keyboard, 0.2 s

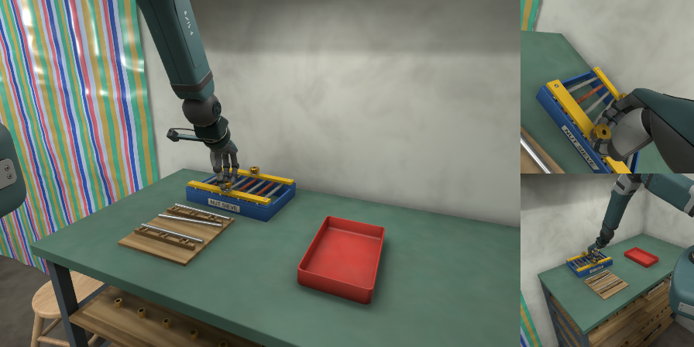R -88 316 768, 4 100 -2, 33 1 94, 22, tips 16 27 124, 24 64 125, 6 65 125. Base. Camera 393, 0 36 93, 100 0 0

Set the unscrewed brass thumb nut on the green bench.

> k2 q12 l9 x15
